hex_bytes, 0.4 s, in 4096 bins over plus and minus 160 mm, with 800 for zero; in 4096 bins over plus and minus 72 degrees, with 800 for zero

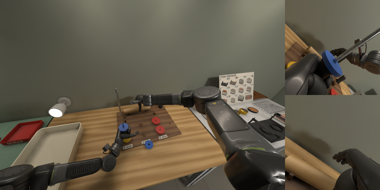R -34 538 593, -16 96 22, -26 -26 93, 96, tips 15 -12 123, 21 106 124, 4 106 126, -13 106 122, -28 104 102. L -56 516 365, 86 -6 50, 51 2 -86, 12, tips 7 -4 123, 20 -28 77, 5 -33 71, -9 -31 67, -19 -30 65. Base. Head -15 36. Camera 647, 0 59 80, 100 0 0

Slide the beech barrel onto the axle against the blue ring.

7F381A92980080080038C7FF8CC8117FF75281280076D80180075F802801793833800800800800800800DD8800800800800800800800800800800800800800800800800800800800800
